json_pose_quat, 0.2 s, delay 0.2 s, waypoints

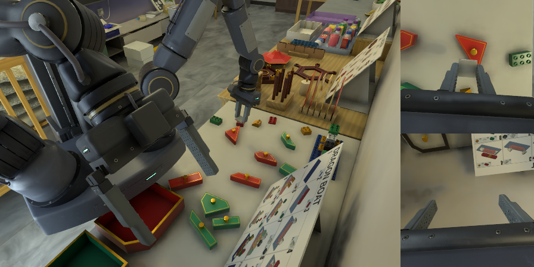R 493 -52 437, 63 12 -77, -19 98 0, 110. L 138 505 98, -1 -12 -99, -100 7 1, 31. Base. Camera 662 -159 692, -59 51 -63, 67 74 -3
{"right": {"position": [0.493, -0.052, 0.437], "rotation": [0.337, -0.091, 0.936, 0.031], "gripper": 0.110}, "left": {"position": [0.138, 0.505, 0.098], "rotation": [0.048, 0.681, -0.730, 0.040], "gripper": 0.031}, "base": [0.000, 0.000, 0.000]}

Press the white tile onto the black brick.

{"right": {"rotation": [0.332, -0.091, 0.938, 0.031]}, "left": {"position": [0.197, 0.532, 0.103], "rotation": [0.044, 0.710, -0.702, 0.046], "gripper": 0.000}}
